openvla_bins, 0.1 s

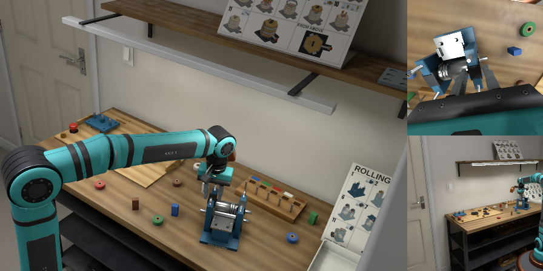R 31 209 1327, -8 85 53, -97 -18 15, 36. Base. Camera 1014, 9 -84 -53

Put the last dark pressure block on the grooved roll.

128 127 128 128 128 128 97 128 128 128
